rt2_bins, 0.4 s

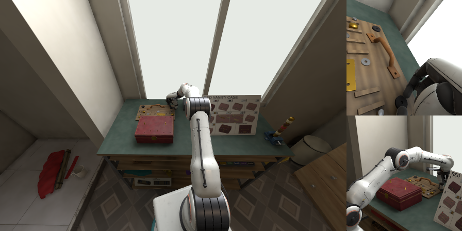R 859 -118 13, 3 1 -100, 91 42 3, 10, tips 24 43 154, 25 87 157, 9 61 93, -14 58 83, -31 59 75. Base. Camera 22 131 709, 70 -22 -68, -30 -95 0

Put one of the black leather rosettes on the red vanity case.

0 122 130 147 128 128 128 255 128 128 128 128 128 128 128 129 126 128 129 127 128 128 127 128 128 128
